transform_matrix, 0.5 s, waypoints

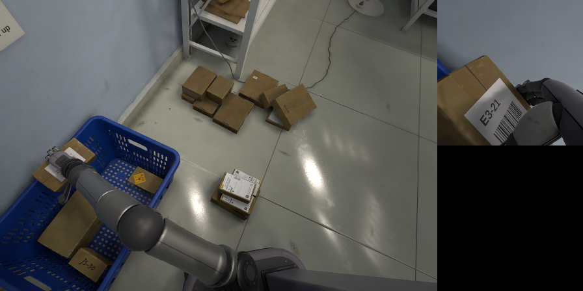R 579 -573 332, 27 -29 -92, 68 -61 39, 81, tips 14 -15 101, 18 90 103, 4 87 106, -11 92 100. Base. Camera 169 -214 1104, -16 -43 -89, -98 16 10
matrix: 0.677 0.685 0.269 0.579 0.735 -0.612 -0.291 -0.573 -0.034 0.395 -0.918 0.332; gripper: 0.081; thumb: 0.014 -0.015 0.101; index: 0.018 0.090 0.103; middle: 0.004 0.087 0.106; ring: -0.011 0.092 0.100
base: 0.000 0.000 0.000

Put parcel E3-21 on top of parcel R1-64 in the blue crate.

matrix: 0.542 0.840 0.042 0.652 0.840 -0.543 0.019 -0.420 0.039 0.025 -0.999 0.270; gripper: 0.076; thumb: 0.011 -0.007 0.103; index: 0.017 0.081 0.105; middle: 0.004 0.075 0.107; ring: -0.011 0.092 0.101
